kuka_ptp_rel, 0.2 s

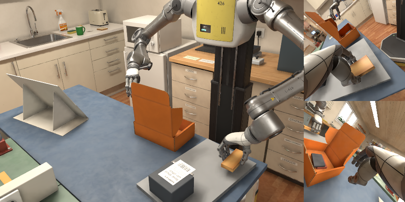R joints 3 57 -42 124 8 -21 37, 519 -207 1003, 37 29 -88, 69 55 47, 43, tips 14 22 135, 25 81 135, 6 80 136, -11 81 132. L joints 36 65 -56 88 112 -57 -80, 544 370 902, 0 -3 -100, -1 100 -3, 44, tips 13 -18 134, 25 -78 135, 7 -79 135, -11 -79 131. Torso joints 899. Base. Camera 1350 741 1592, -63 -63 -45, -68 73 -6

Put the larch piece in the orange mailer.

R: PTP_REL {A1 -0.09, A2 0.01, A3 0.05, A4 0.07, A5 -0.05, A6 0.01, A7 0.00}
R: GRIP(42.7)
L: PTP_REL {A1 -0.57, A2 2.33, A3 -0.52, A4 5.90, A5 -2.08, A6 4.74, A7 7.61}
L: GRIP(29.5)
L: SET_thumb({thumb_x 0.2, thumb_y -1.2, thumb_z 0.5})
